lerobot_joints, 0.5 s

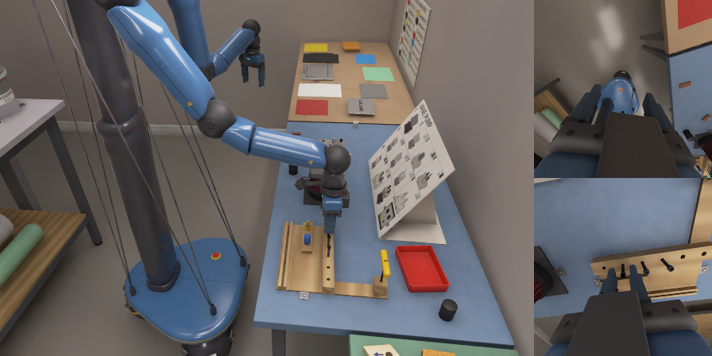R joints 4 27 54 0 -81 -7, 583 -254 891, 0 0 -100, 5 -100 0, 24. L joints 62 -1 112 0 -111 0, 239 516 1003, 0 0 -100, 88 -47 0, 77. Torso joints 845. Base. Camera 539 -1079 1650, -13 80 -59, 99 14 -3
{"right_j1.pos": 4.2, "right_j2.pos": 27.0, "right_j3.pos": 53.7, "right_j4.pos": -0.2, "right_j5.pos": -80.9, "right_j6.pos": -7.0, "right_grip.pos": 26, "left_j1.pos": 62.1, "left_j2.pos": -1.1, "left_j3.pos": 112.3, "left_j4.pos": -0.1, "left_j5.pos": -111.3, "left_j6.pos": -0.2, "left_grip.pos": 82, "t1.pos": 845.0, "forward.pos": 0.0, "left.pos": 0.0, "turn_left.pos": 0.0}

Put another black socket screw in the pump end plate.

{"right_j1.pos": 4.2, "right_j2.pos": 26.9, "right_j3.pos": 53.8, "right_j4.pos": -0.2, "right_j5.pos": -80.9, "right_j6.pos": -7.0, "right_grip.pos": 0, "left_j1.pos": 62.1, "left_j2.pos": -1.1, "left_j3.pos": 112.3, "left_j4.pos": -0.1, "left_j5.pos": -111.3, "left_j6.pos": -0.2, "left_grip.pos": 82, "t1.pos": 845.0, "forward.pos": 0.1, "left.pos": 0.0, "turn_left.pos": 0.0}
